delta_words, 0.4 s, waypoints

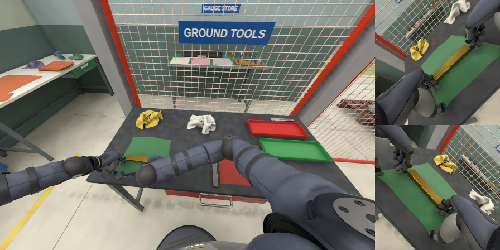R -161 602 277, 0 100 0, -14 0 99, 42, tips 15 18 125, 21 76 126, 4 75 126, -12 76 122, -28 77 110. L -347 602 297, 0 100 0, -28 0 -96, 34, tips 15 -22 125, 21 -71 126, 4 -71 125, -12 -72 122, -27 -74 109. Base. Head -15 45. Camera 1479, 0 71 71, 100 0 0

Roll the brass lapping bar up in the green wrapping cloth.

R down 2 away 1 tipaway 0 close 7t500510499i500494499m500497500r500495500l500496500 L down 2 away 2 tipaway 1 close 1t500500500i500500500m500501500r500500500l500500500 B500500500 E500500
